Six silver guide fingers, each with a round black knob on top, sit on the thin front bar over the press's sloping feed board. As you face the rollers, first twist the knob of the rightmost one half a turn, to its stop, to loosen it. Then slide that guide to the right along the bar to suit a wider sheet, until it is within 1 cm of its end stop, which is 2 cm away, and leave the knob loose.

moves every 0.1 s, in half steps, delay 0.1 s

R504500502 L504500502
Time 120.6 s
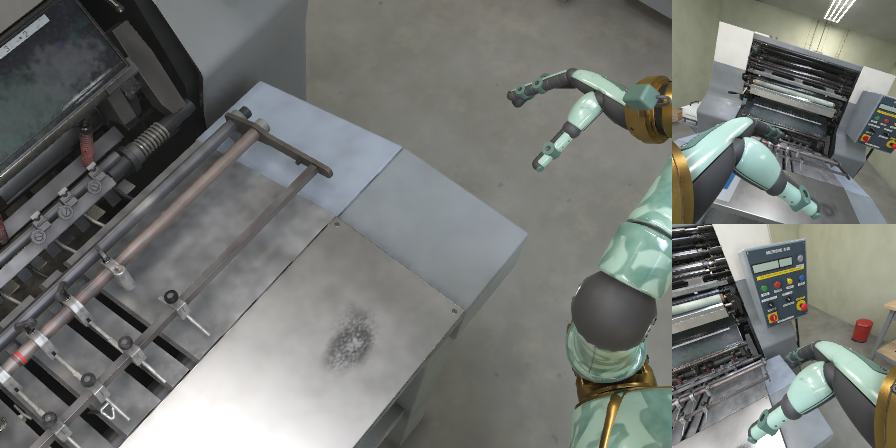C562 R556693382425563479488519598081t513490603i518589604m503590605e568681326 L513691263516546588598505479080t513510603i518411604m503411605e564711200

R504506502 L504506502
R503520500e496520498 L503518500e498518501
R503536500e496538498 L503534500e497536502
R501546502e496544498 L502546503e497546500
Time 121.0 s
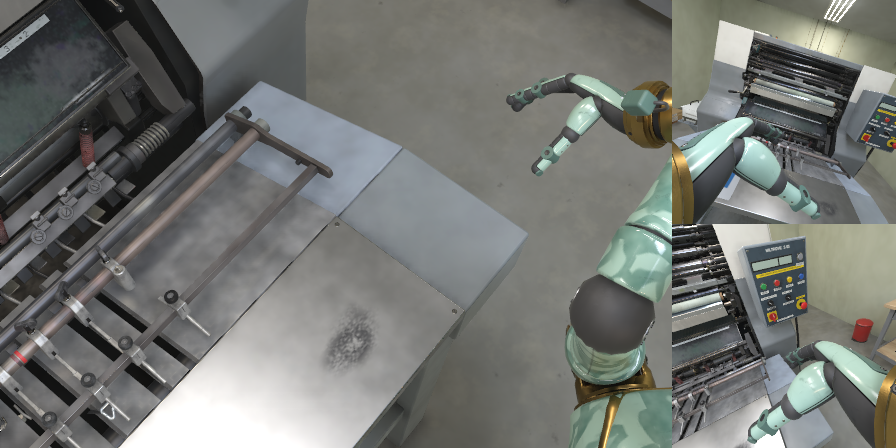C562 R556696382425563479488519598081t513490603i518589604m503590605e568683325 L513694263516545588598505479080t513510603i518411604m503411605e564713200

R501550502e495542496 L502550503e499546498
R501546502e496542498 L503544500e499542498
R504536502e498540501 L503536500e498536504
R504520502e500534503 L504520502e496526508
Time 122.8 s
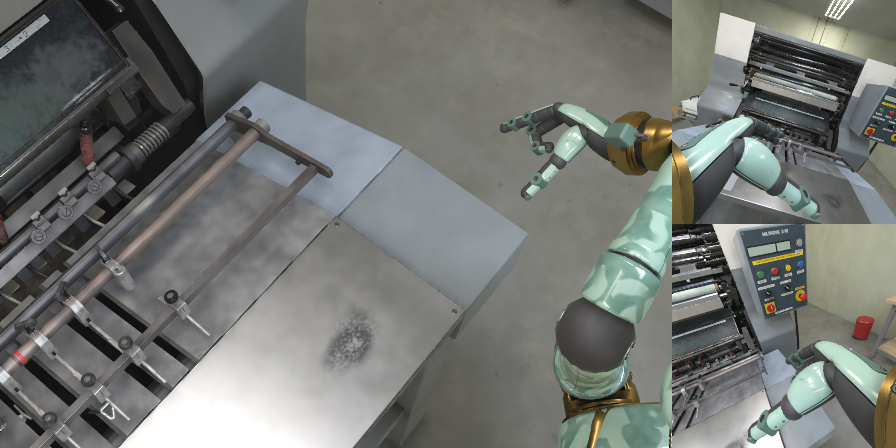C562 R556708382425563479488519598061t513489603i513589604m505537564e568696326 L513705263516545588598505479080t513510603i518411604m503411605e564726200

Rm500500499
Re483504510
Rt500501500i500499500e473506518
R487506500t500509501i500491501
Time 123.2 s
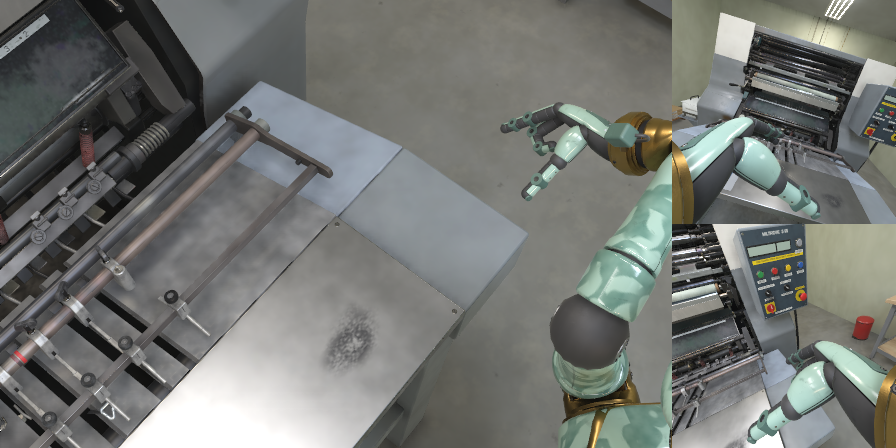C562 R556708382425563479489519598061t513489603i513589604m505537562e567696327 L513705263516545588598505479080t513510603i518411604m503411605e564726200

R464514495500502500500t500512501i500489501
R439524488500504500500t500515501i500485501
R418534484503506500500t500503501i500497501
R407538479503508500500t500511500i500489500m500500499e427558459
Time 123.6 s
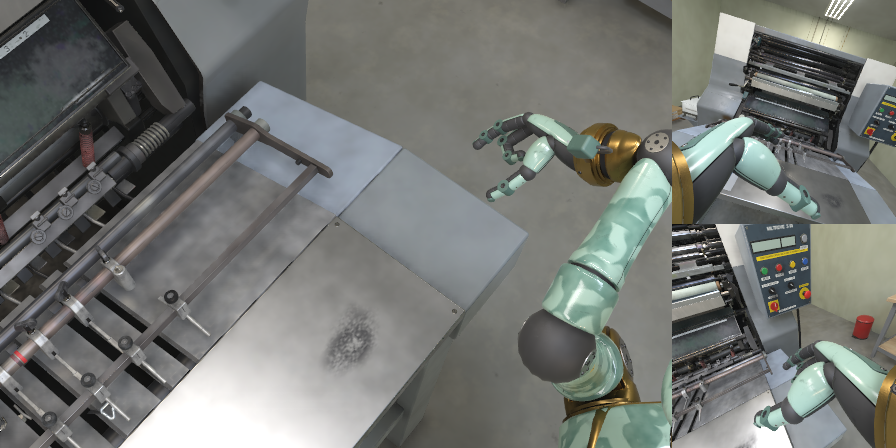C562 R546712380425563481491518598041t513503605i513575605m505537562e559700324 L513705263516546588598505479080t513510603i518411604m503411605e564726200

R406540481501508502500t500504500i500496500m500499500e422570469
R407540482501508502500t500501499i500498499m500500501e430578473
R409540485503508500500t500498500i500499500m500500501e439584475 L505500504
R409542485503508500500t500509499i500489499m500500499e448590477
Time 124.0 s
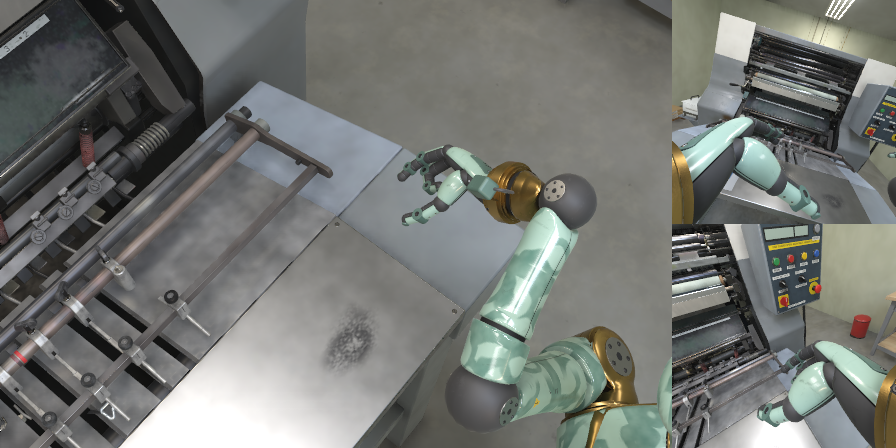C562 R524721376424564487497516599035t513506605i513571605m505536563e544714316 L513706262516545588598505480080t513510603i518411604m503411605e564726200

R408544484501508502500t500502500i499500500m500500499e457594479
R410546483501508502500t500508500i500495500e466594488
R409548485501508502500t500497500i500506500m500500501e474592495
R409550485503508500500e484586495
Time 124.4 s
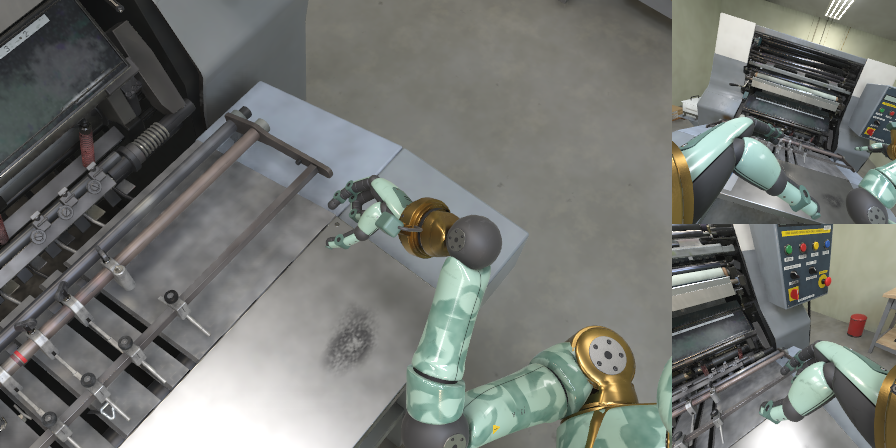C562 R503731372424564493504515599027t513512605i513566605m505536562e534734312 L513706262516545588598505480080t513510603i518411604m503411605e564726200

R409552485503510500500e490576500
R412554486501510502500e496566501
R415556486503510500500e500556503
R416560488503512500500e499546508
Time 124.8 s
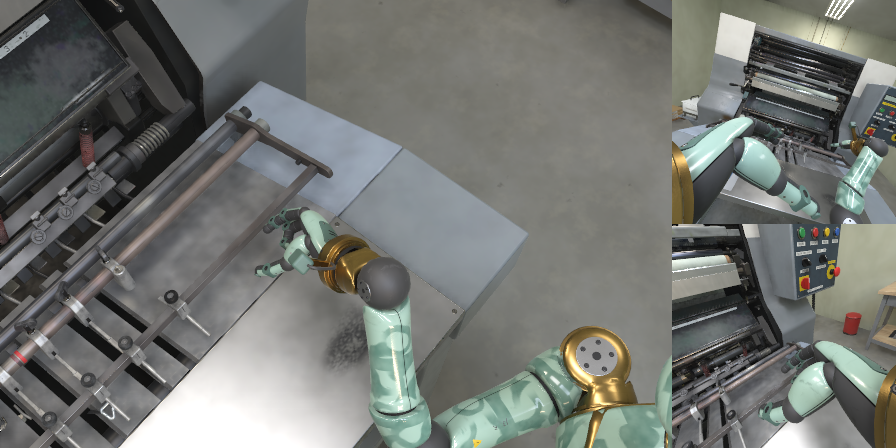C562 R482743369424565500511513599032t513508605i513570605m505536563e532751311 L513706262516545588598505479080t513510603i518411604m503411605e564726200

R419564488504514502500
R423570490504514502500
R430576493503514500500
R442574496503514500500
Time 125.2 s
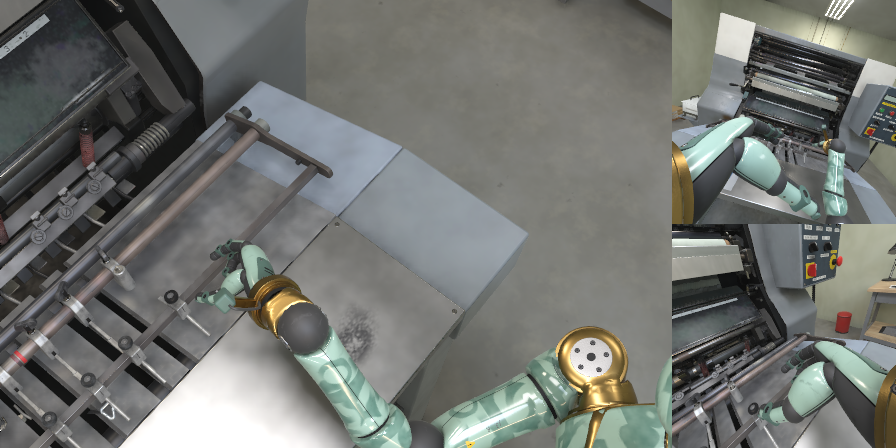C562 R464758366424565510522510597033t513508604i513570605m505536563e532759313 L513706262516545588598505479080t513510603i518411604m503411605e564726200

R459566498504512502500
R476554501504510502500
R488540504503508500500
R495522504
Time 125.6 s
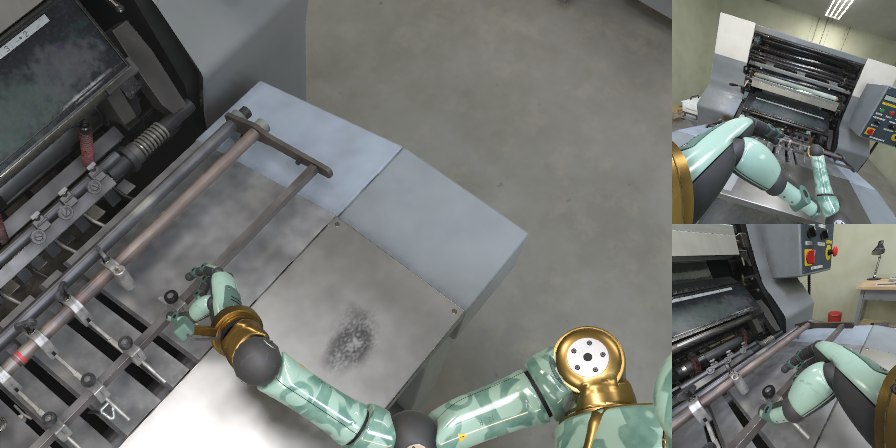C562 R455772366425564519530507595033t513508604i513570605m505536563e531763317 L513706263516545588598505479080t513510603i518411604m503411605e564726200

R501508502500502500500
hold
hold
hold
hold
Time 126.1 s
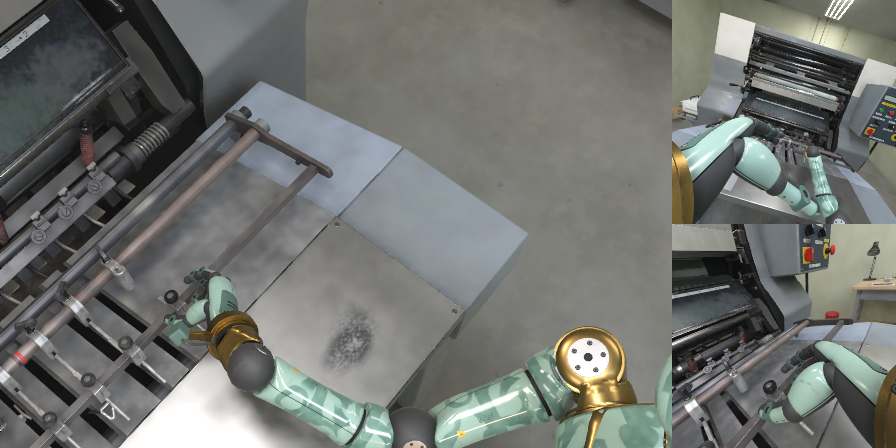C562 R455774366426564520532507595033t513508604i513570605m505536563e531764318 L513706262516545588598505479080t513510603i518411604m503411605e564726200

R508500504
R509500506
hold
hold
R498504504t500504500i500496500e493488508
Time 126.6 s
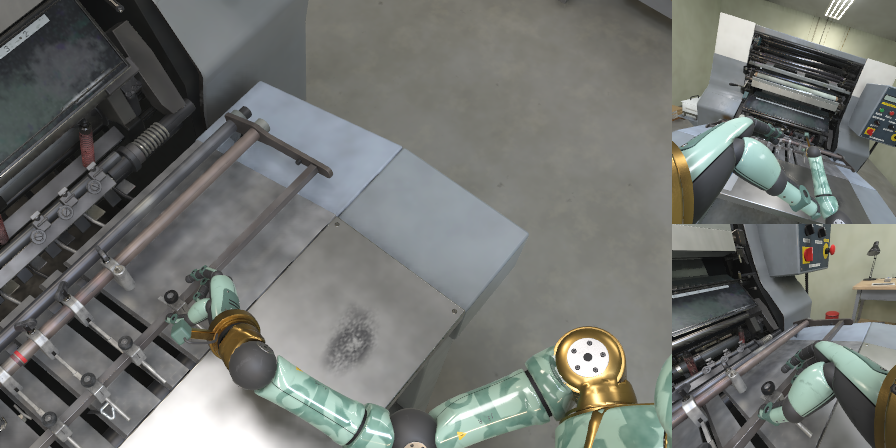C562 R455774366426564520532507595033t513508604i513570605m505536563e531764318 L513706263516545588598505479080t513510603i518411604m503411605e564726200

R491508504500502500500t500506500i500495500e491482514
R488512504500504500500i500495500e490484523
R486514505t500505500i500495500e489486528
R486516505502502499500t500504500i500495500e488482531
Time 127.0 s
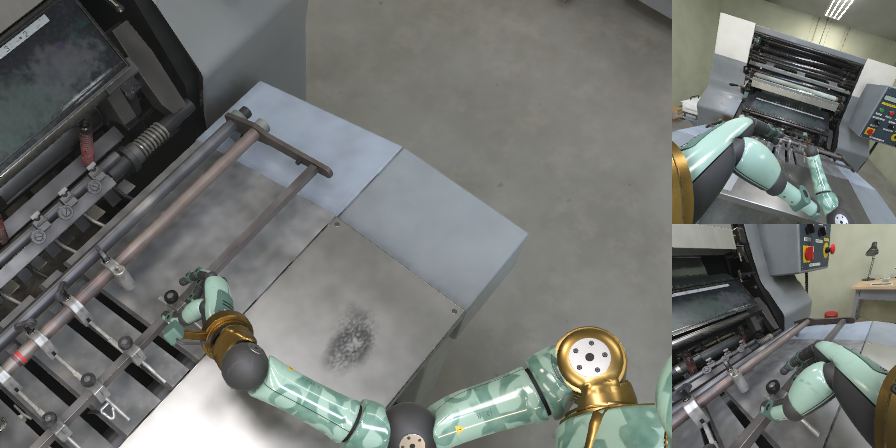C562 R453775367426564521533507594026t513513605i513566605m505536563e530762320 L513706262516545588598505479080t513510603i518411604m503411605e564726200

R488514504t500504500i500495500
R492510503t500504500i500495500
R498506501t500504500i500496500
R503504500t500504500i500496500
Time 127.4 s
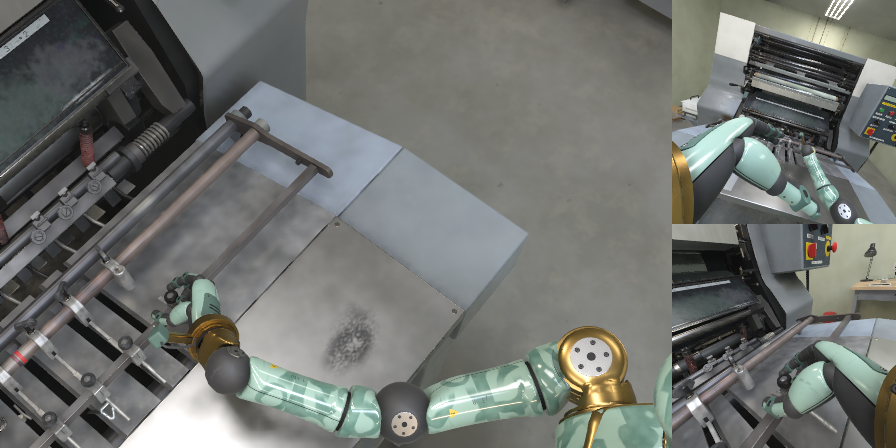C562 R449779367427564523534506594019t513517605i513560605m505536563e528759325 L513706263516545588598505479080t513510603i518411604m503411605e564726200

Rt500504500i500496500
Rt500504500i500496500
Rt500505500i500495500
R507500502t500505500i500495500
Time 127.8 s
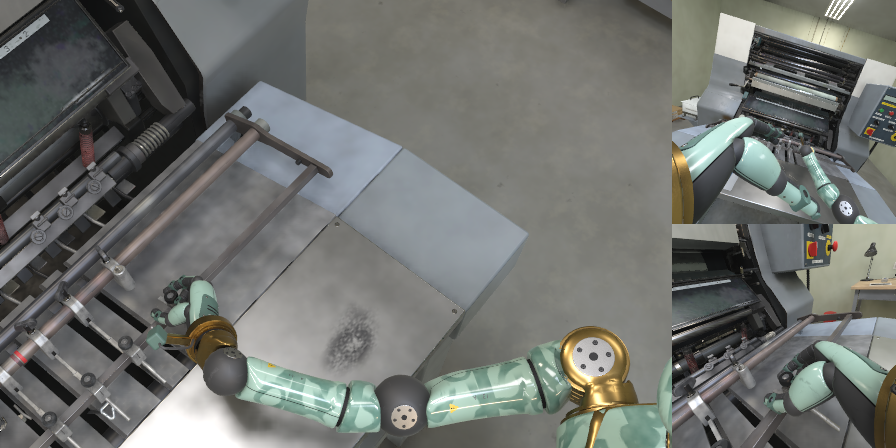C562 R448779367427564523534506594012t513521605i513556605m505536563e527758326 L513705262516545588598505479080t513510603i518411604m503411605e564726200

Rt500505500i500501500
Rt500505500i500501500
Rt500505500
Rt500505500
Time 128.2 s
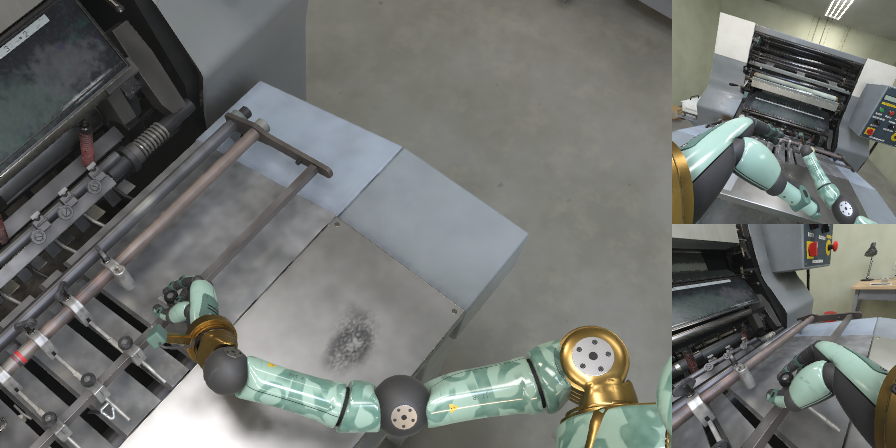C562 R448779367427564523534506594006t513527605i513555606m505536562e527758326 L513706263516545588598505479080t513510603i518411604m503411605e564726200

Rt500505500
Rt499505500
Rt499505500
Rt500503499i500495499
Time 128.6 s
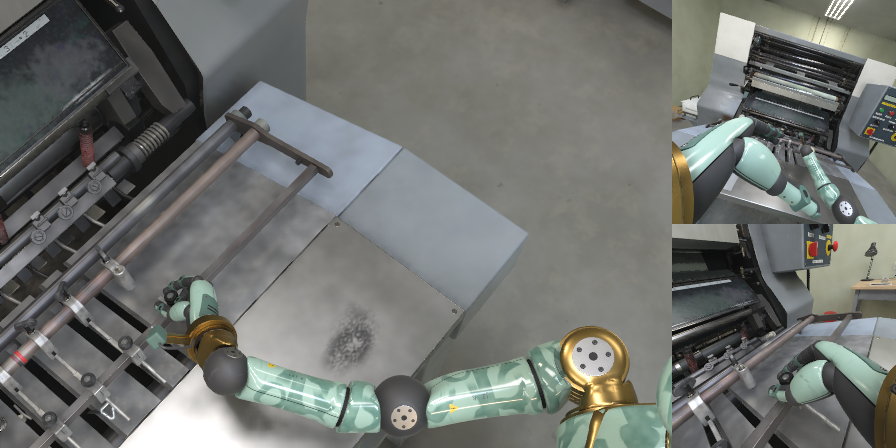C562 R448779367427564523534506594001t513533605i513556606m505536563e527758326 L513706263516545588598505479080t513510603i518411604m503411605e564726200

Rt501510495i502486496m500500498
Rt503519490i504477491m500500497
Rt503519490i504478491
Rt502520489i502480491m500500497
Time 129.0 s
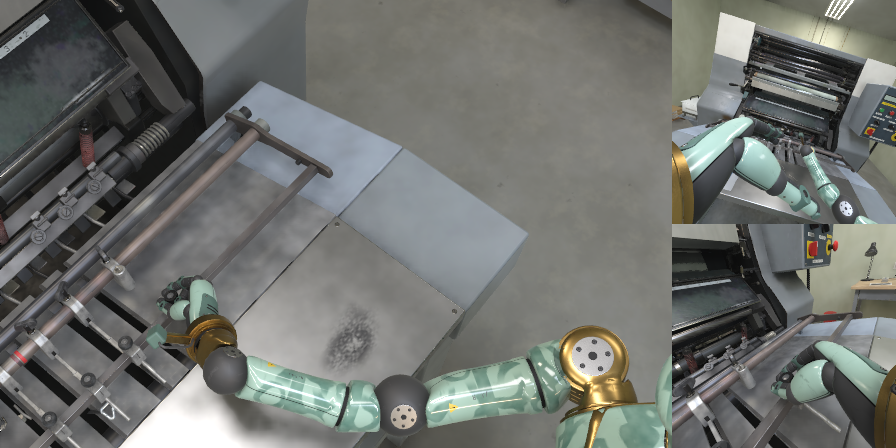C562 R448779367427564523534506594000t514537603i515550604m505537560e527758326 L513706263516546588598505479080t513510603i518411604m503411605e564726200

Rt502523487i500480490
R510496497500502500500t503524486i504479489m500500498
R514494495i504479490m500500498
R521490494m500500498
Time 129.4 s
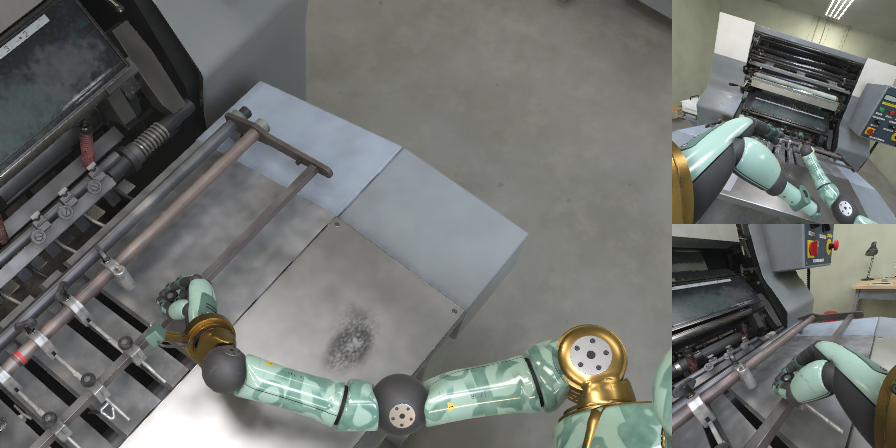C562 R448779368427564523535506594000t513538602i515548603m505537557e527758326 L513706263516546588598505479080t513510603i518411604m503411605e564726200

R527488492e506502475
R530486490m500500498e504498479
Re502494493
hold
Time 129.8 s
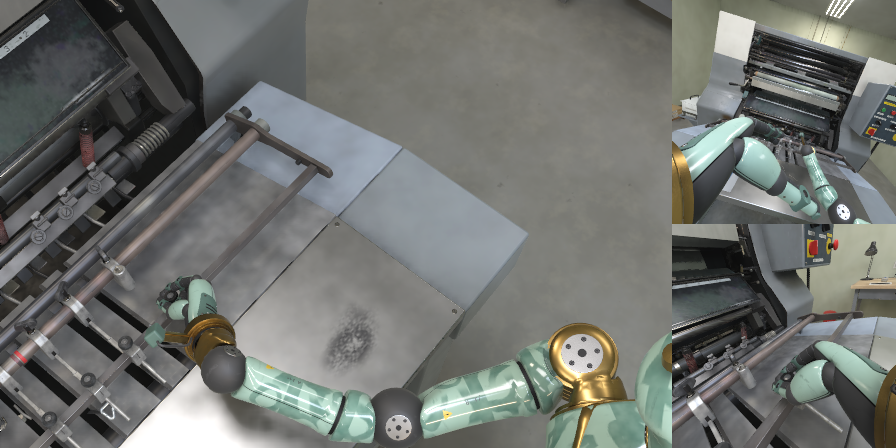C562 R448779367427565522535507594000t513539602i514548604m505538555e529759321 L511706264516546587598504479080t513510603i518411604m503411605e565726199

hold
Rt503523487i504477488m500500499
Rm499497503
Rm499500507
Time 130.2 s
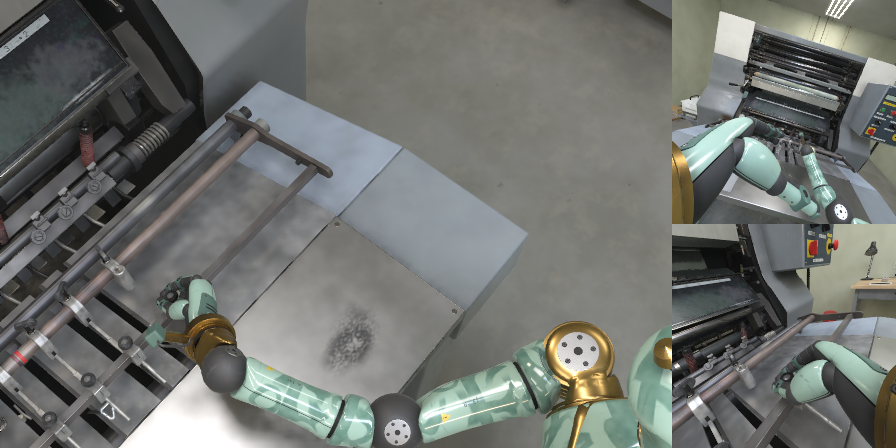C562 R448779367427565522535507594000t514538602i514549604m506538554e529759319 L512706264516546587598505479080t513510603i518411604m503411605e566727199

Rm499500507
Rm500500507
R530486493m500500506
Rm500501508
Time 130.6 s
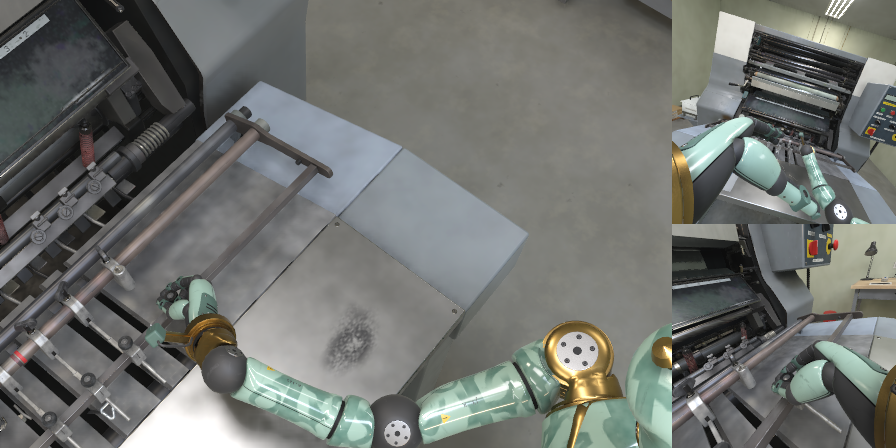C562 R448779367427565522534507594000t514538603i514549604m505535560e529759319 L512706263516546587598505479080t513510603i518411604m503411605e566727198

Rm500503509
Rm500503509
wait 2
R530488493m500502508
Rm500504509
Rm500504509
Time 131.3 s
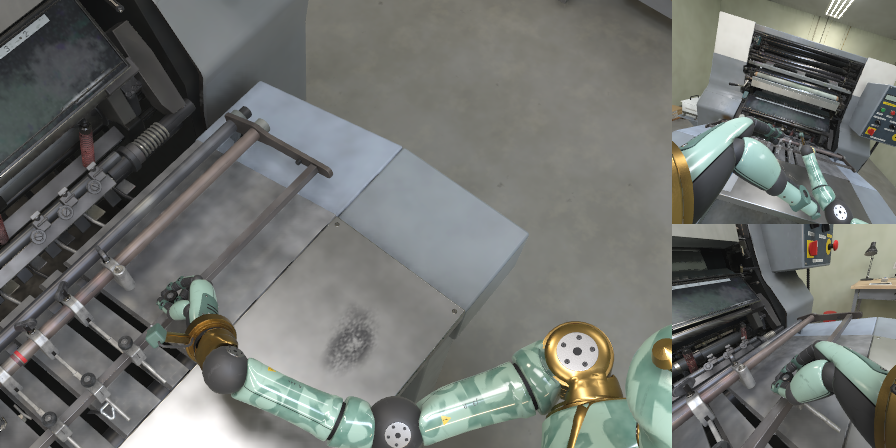C562 R448779367427565522534507594000t514538603i514550604m505535563e529759319 L512706263516546587598505479080t513510603i518411604m503411605e566727198

Rm499504509
Rm499504509
hold
Rm499504509
hold
R531486494
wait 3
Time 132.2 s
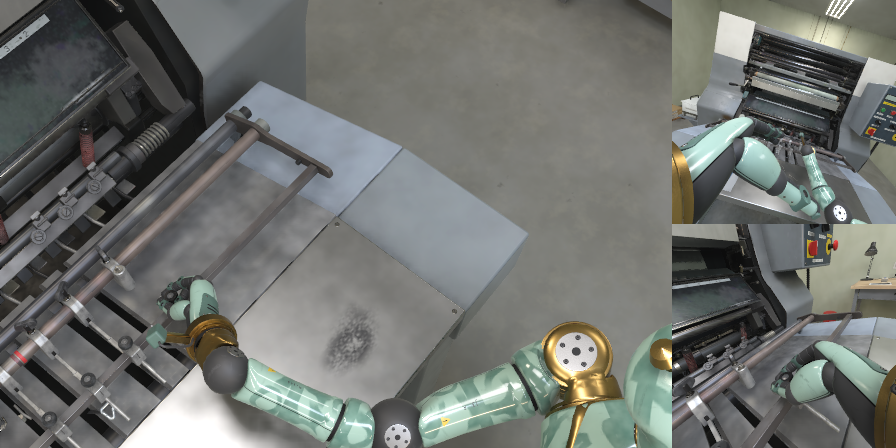C562 R448779367427565522534506594000t515538603i514550604m504535564e530759318 L512706263516546587598505479080t513510603i518411604m503411605e566727198

R522490496501500502500
R515494496500498503500
R507498500500496503500
R498504501498494501500
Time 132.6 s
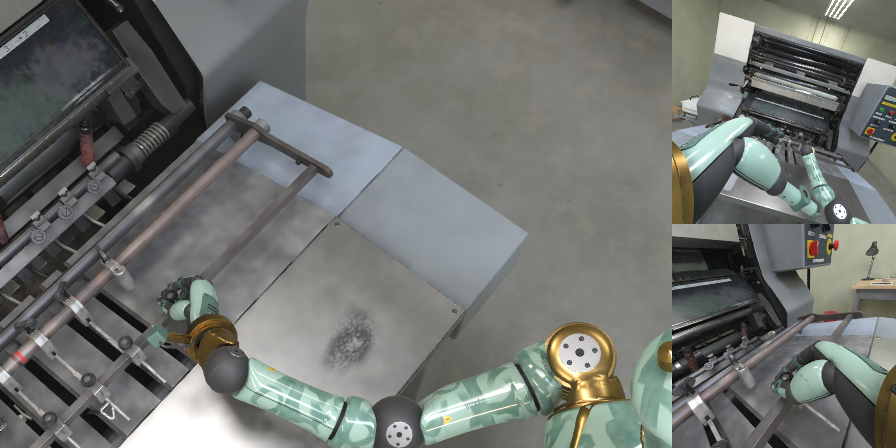C562 R448779367426564522534507594000t515538603i514550604m504535564e529759320 L513705263516546587598505479080t513510603i518411604m503411605e566726198

R492506503498494501500m501504509
R488510504498492501500
R483510500498488501500m501504510
R480512500496484501500m500504510
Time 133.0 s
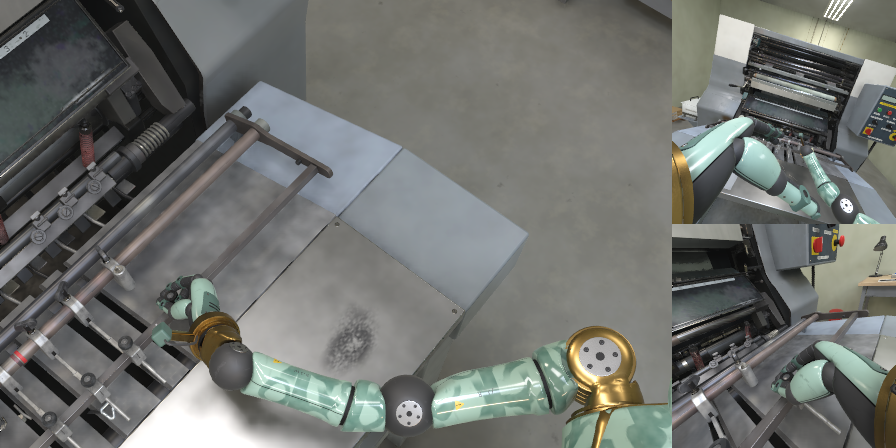C562 R448779367425563518530508595000t514539603i514549604m506536562e528757326 L515705262516546588598506479080t513510603i518411604m503411605e564726200

R480512500494480502500m499504510
R480512500495478504500m497504510
R479512498495476504500
R477512500492472503500e505504486
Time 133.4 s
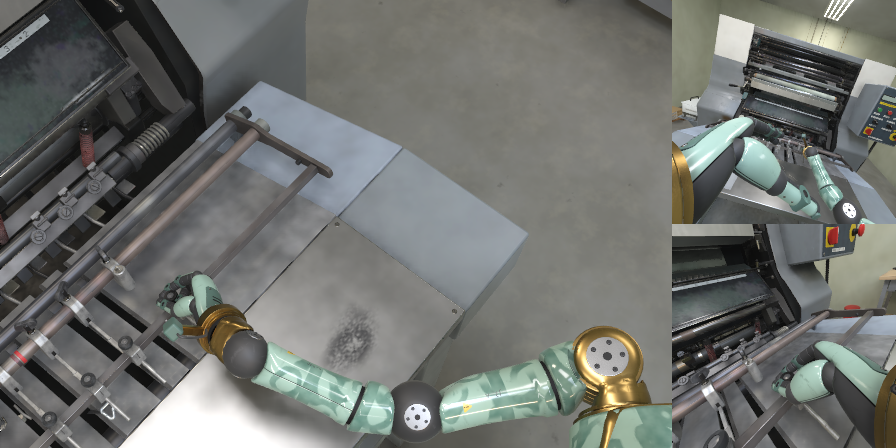C562 R448779367422562507517511598000t514539602i514550604m507536561e528758324 L515705263516546588598506479080t513510603i518411604m503411605e563726201

R477512500491466504500e504502489
R479512498492462506500
R479510498492462506500
R480510497492462506500
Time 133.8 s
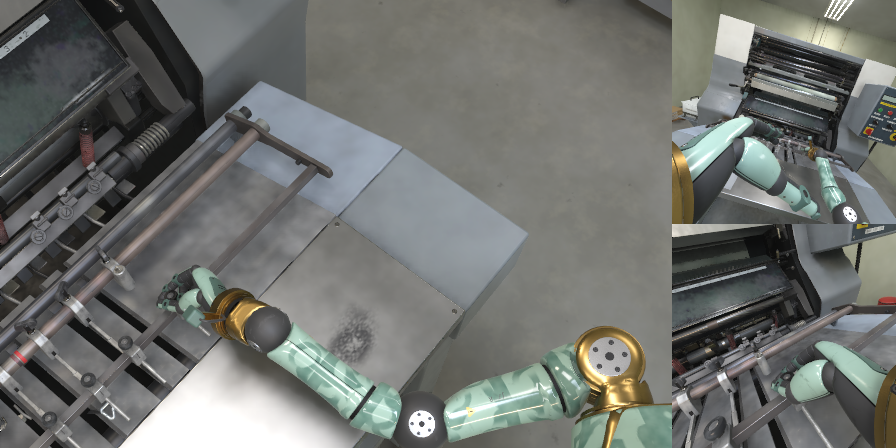C562 R448779366420558486495517598000t515539602i514548603m504535559e529759321 L515705263516546588598506479080t513510603i518411604m503411605e563726201

R484508495490460507500
R486506495490460507500
R489504496490460507500
R495502496490460507500m501503510
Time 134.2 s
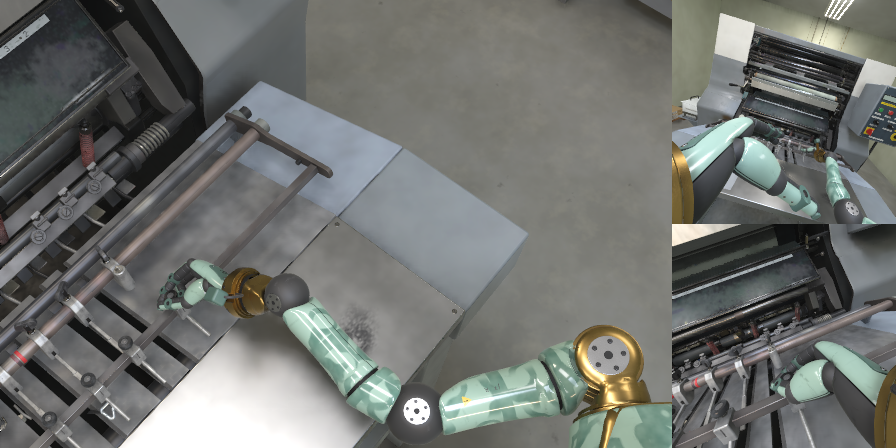C562 R449779366424553462469522592000t516539603i514547603m504535559e528757324 L514705263516546588598505479080t513510603i518411604m503411605e563726201

R499500498490460507500
R503500500490460507500m501503510e495486546
R507500502490462507500m501503510e493472555
R508500504490462507500
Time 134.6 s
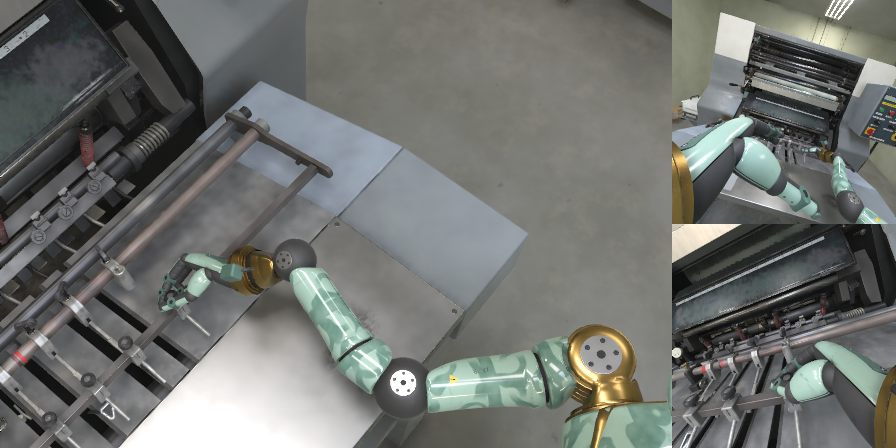C562 R449779365435546439444525579000t517538603i514547603m506536559e526756332 L513706263516546588598505480080t513510603i518411604m503411605e563726200

R509500506490462507500m499503509e501484579
R509500506490462507500e511488584
R509500506492468506500e515496584
R508498507494476505500e521504572
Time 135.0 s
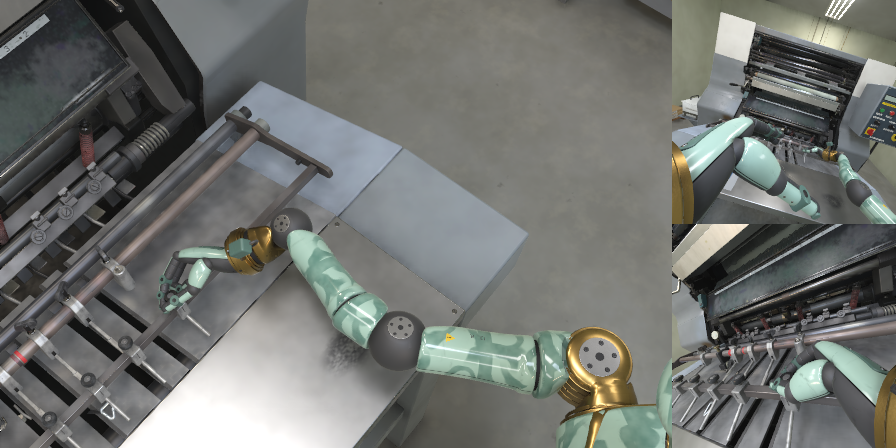C562 R450779365452539421424526559000t518538603i514547603m507536559e527752347 L513706262516545588598505479080t513510603i518411604m503411605e564726200

R509498506496488505500
hold
hold
hold
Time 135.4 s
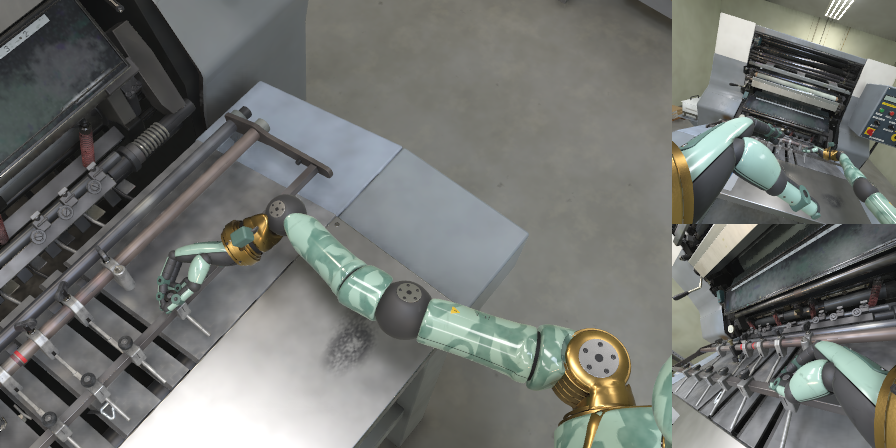C562 R451778365460536416417525550000t518538603i514547603m507536560e529752354 L513706262516545588598505479080t513510603i518411604m503411605e564727201

R508498507499502498500t498518491i503483492m499502507
R508498507500508497500t499506497i501494498m499501503
R506496505503518498500t500499500i500501500m500501500
R506496505506528495500t500499500i499502500
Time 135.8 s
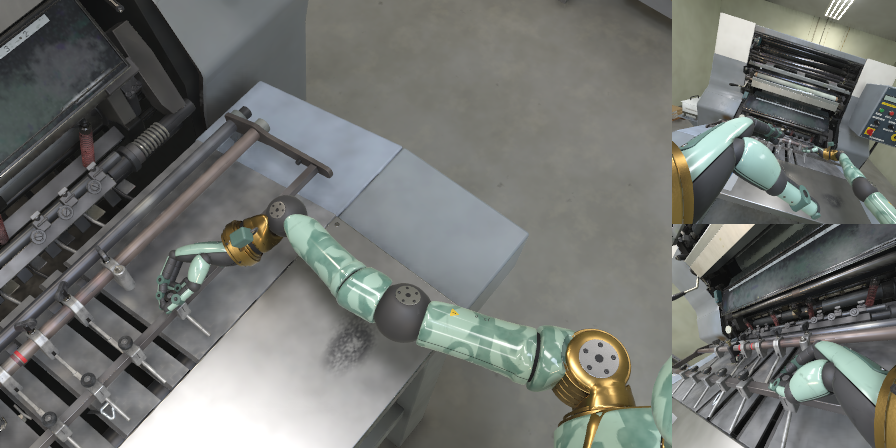C562 R450778365457537417419526553000t518537603i514548603m506536560e528751352 L513706262516545588598505479080t513510603i518411604m503411605e564727201

R509496506510538493500t500499499i500503500
R511496504510548490500t500498499i500504500
R510496503512552489500t498487500i500511501m499499501e502492416
R508498501513552490500t496484500i499513501e509502421
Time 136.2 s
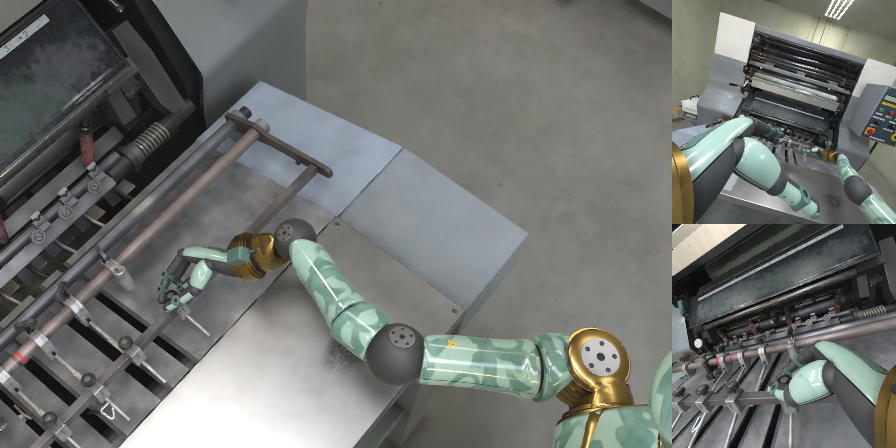C562 R450778366439544435439526575000t518532604i514552604m506537560e526745336 L513706263516545588598505479080t513510603i518411604m503411605e564727200

R506500498513552490500t495485500i499512501m499500502
R502500496512552489500t497494501i499502501
R501502494510548490500t499500501i500496501
R500502493511546492500
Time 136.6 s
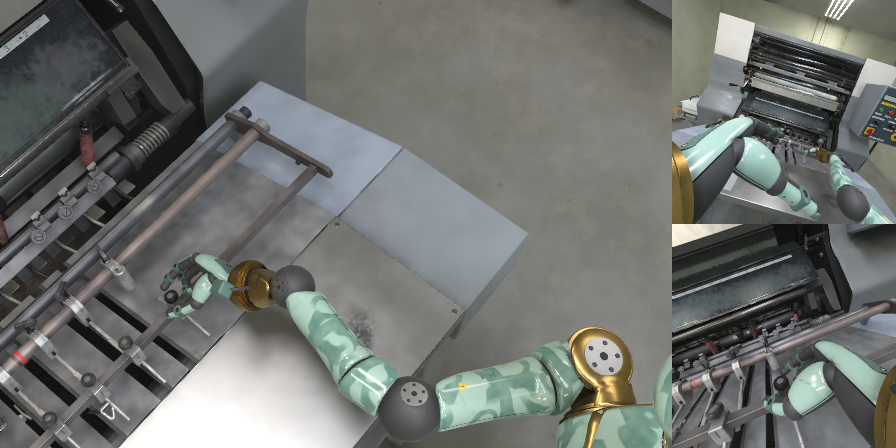C562 R450778367423555468476521595021t513517604i513565605m505537562e529744320 L513705263516546588598505479080t513510603i518411604m503411605e564727201

R500500497511546492500t500502500 L502500503
R502500499511548492500
R504502502510546493500
R504502505508538494500t499500500
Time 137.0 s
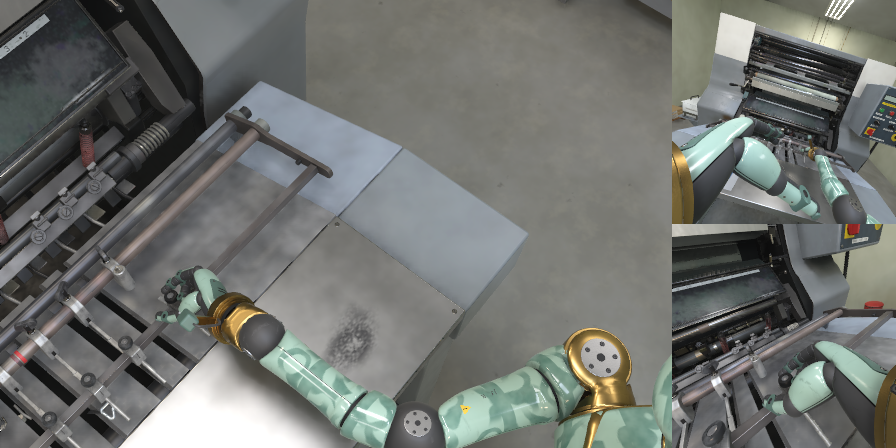C562 R449778366421562500510513599017t513519605i513560606m505537562e530750315 L513705262516545588598505479080t513510603i518411604m503411605e564727201

R505502506506528495500
R508502507505520496500
R508500504503512500500
R508500504
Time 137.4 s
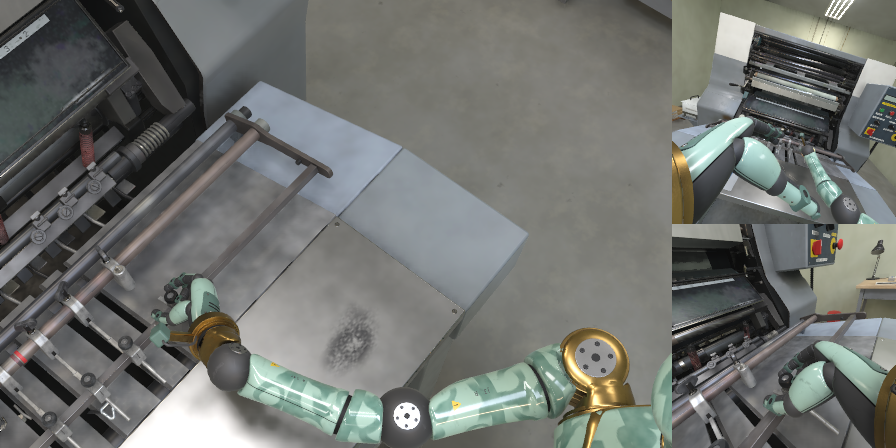C562 R449779367427565521533506594017t513519605i513560606m505537562e528754322 L513705263516545588598505479080t513510603i518411604m503411605e564727201

hold
R508500501
Rt500501500i499497500
Rt500506500i500493500
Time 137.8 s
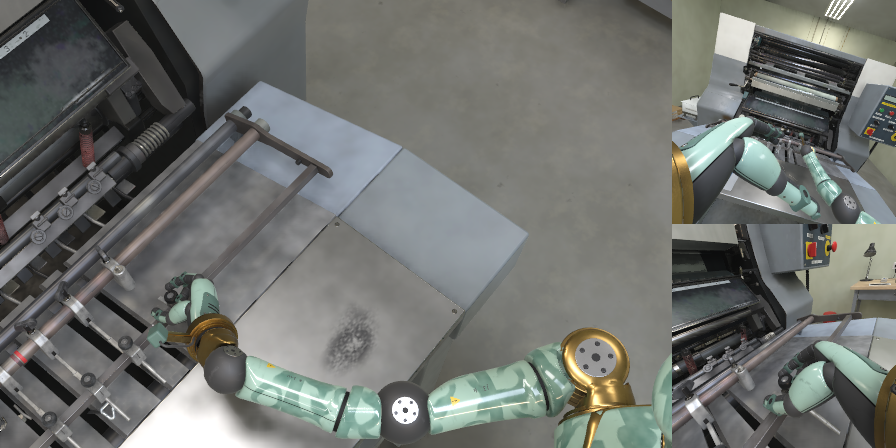C562 R449779368427564523535506594017t513519605i513560606m505537562e528754323 L513705263516545588598505479080t513510603i518411604m503411605e564727201

hold
R506500501t500505500i500492500
Rt500505500i500493500
R507500500t500505500i500498499
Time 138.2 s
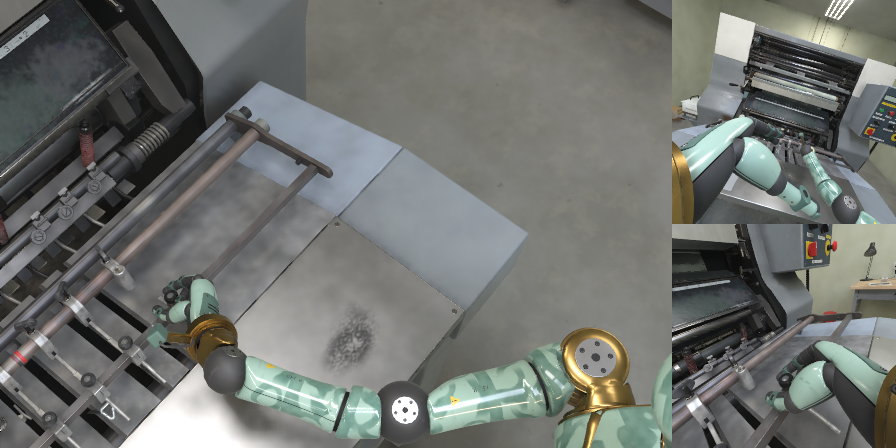C562 R448779367427564523535506594008t513524605i513554606m505537562e528754323 L513705263516545588598505479080t513510603i518411604m503411605e564727201

R506502498t500505500
R505502496t500505500
Rt500505500
Rt500505500
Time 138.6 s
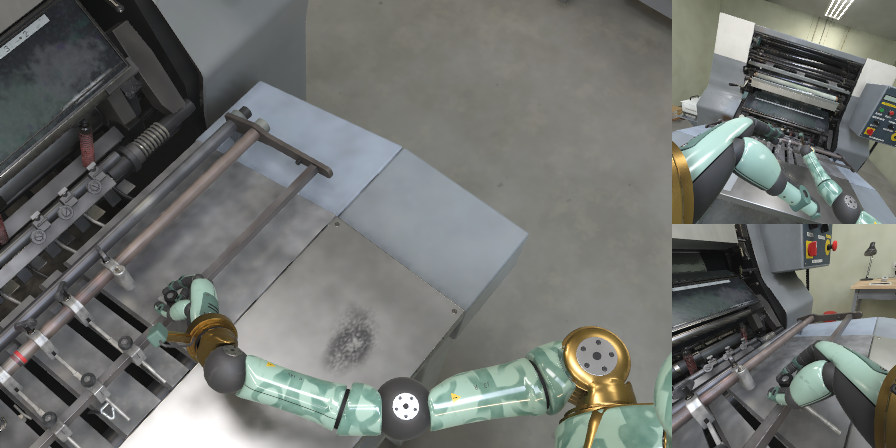C562 R448779368427564523535506594002t513530605i513552605m505537562e527754324 L513705263516546588598505479080t513510603i518411604m503411605e564727201

Rt500506500i500499500
Rt500504498i501495499
Rt501513494i502485495m500500498
Rt503522488i505475489m500500497
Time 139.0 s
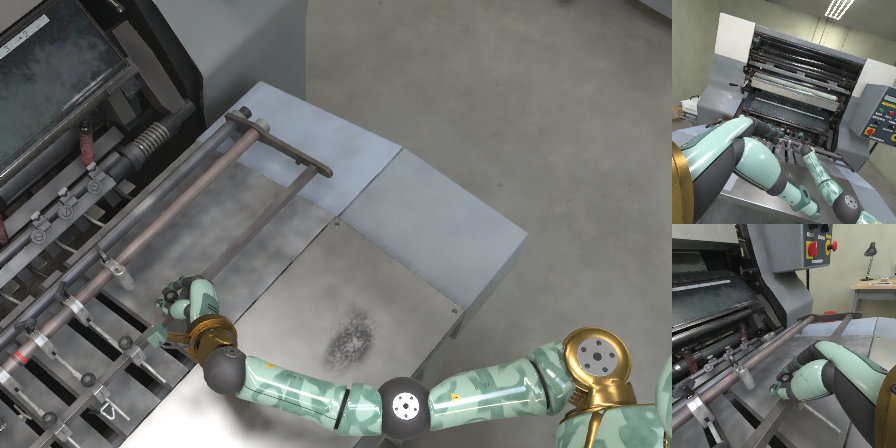C562 R448779367427564523535506594000t513535605i513553606m505537562e527754324 L513705263516546588598505479080t513510603i518411604m503411605e564727201

Rt503525485i505472485
R508498497i505475487m500500498
Ri504478488m500500498
Ri504478489m500500498
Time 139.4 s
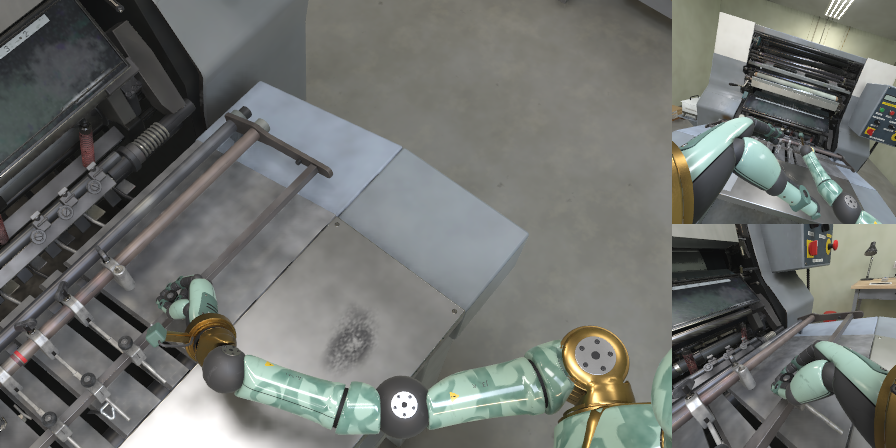C562 R448779368427564523535506594000t514538602i514547603m505538558e527754324 L513705263516546587598505479080t513510603i518411604m503411605e564727201

Rt502523487m500500498
hold
R514494495500500500500m500500498
R518492494
R524488492
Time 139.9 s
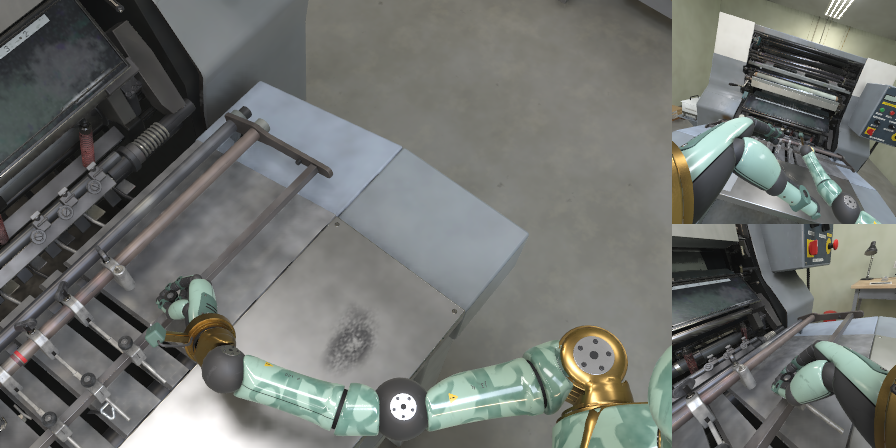C562 R448779368427564522535507594000t514538602i514547603m505538555e527754323 L512706263516546587598505479080t513510603i518411604m503411605e564727201

R527486490m500500498
R530484490
L517498492
hold
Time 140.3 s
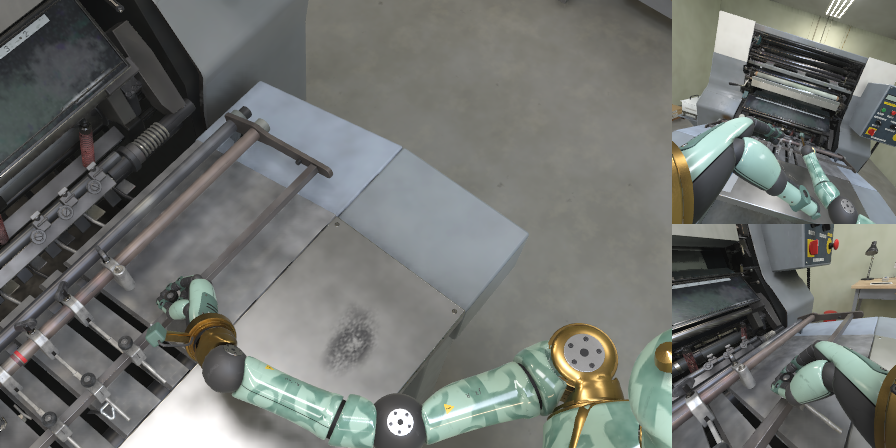C562 R448779368427565522534507594000t514538602i514548604m505538553e529753318 L511706264516546587598504479080t513510603i518411604m503411605e565727200

hold
Ri504476488m500498500
Rm499498505
Rm499500507
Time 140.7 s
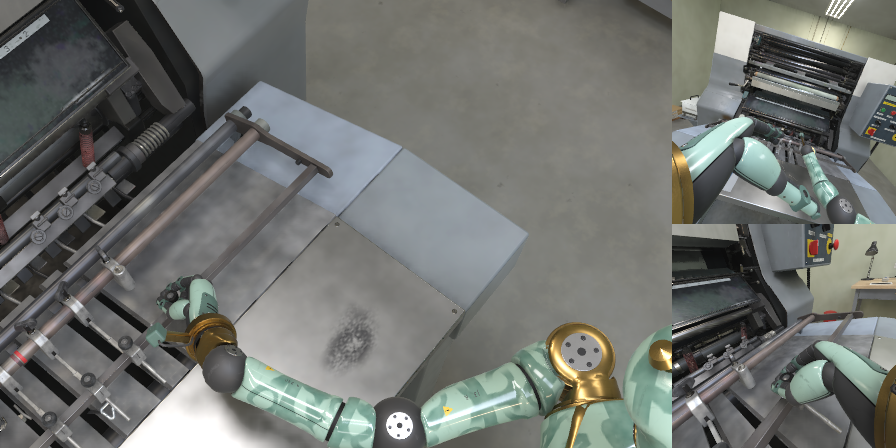C562 R448779367427565522534507594000t515538603i514548604m505537553e529753316 L512706264516546587598505479080t513510603i518411604m503411605e566727199

Rt502524487i504476487m500500507
Rm500499506
Rm500498505
Rm500499505
R528486491m500500506
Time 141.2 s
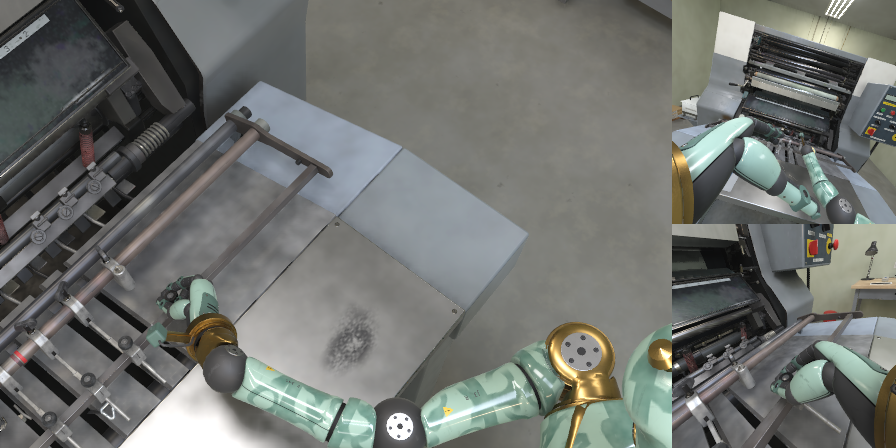C562 R448779367427565522534507594000t515537603i514548604m505535562e530753316 L512706264516546587598505479080t513510603i518411604m503411605e566727199

hold
R528486491
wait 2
Rm500502508
Rm500504509
R530486493m500504509
R530486493m499504510
hold
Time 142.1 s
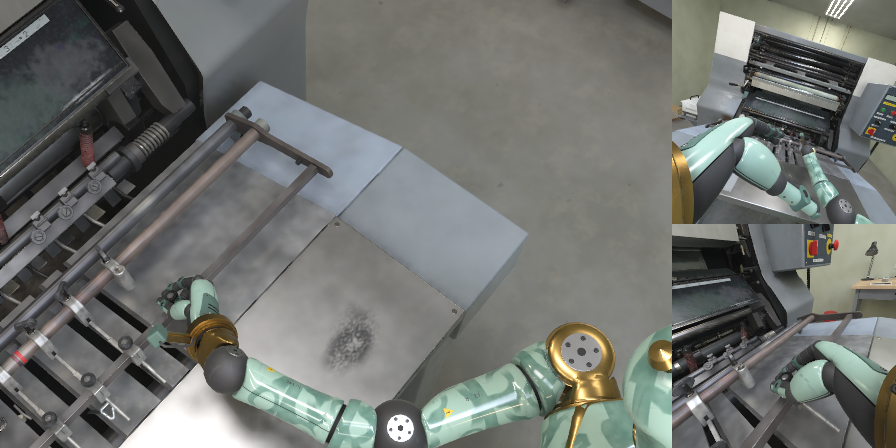C562 R449779367427565522534506594000t515537603i514550604m506534564e530753316 L512706263516546587598505479080t513510603i518411604m503411605e566727199

Rm499504510
R530486493
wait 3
R521490494
R512494499
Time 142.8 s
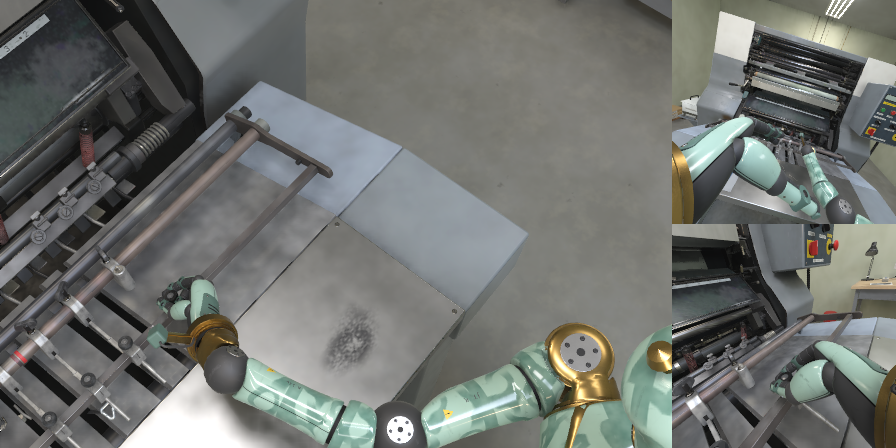C562 R449779367427565522534506594000t515537603i514550605m505534565e530753315 L512706263516546587598505479080t513510603i518411604m503411605e566727199

R504500502500498503500
R495506504498496501500m500504509
R489508506498494501500m500505510
R485512506500492500500m500505510
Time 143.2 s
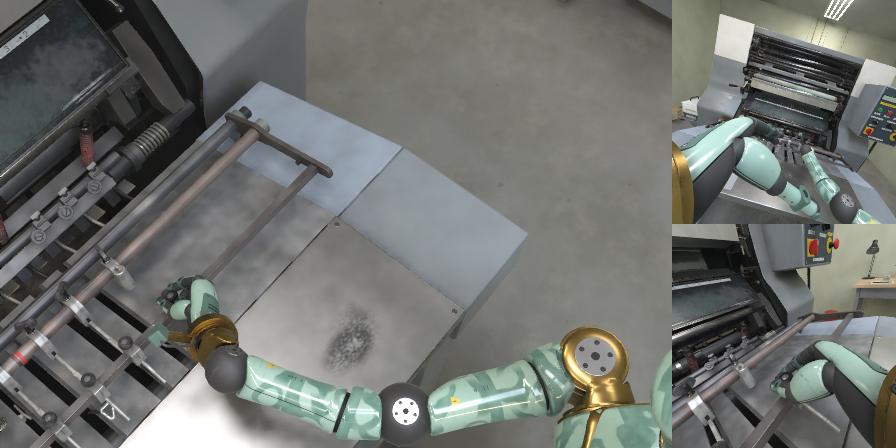C562 R448779367426564521533507594000t515538603i514549604m505534564e528754324 L515705262516546588598506479080t513510603i518411604m503411605e565727200

L484506505
R485512506499498498500m499505510
Rm498504510
R484512505
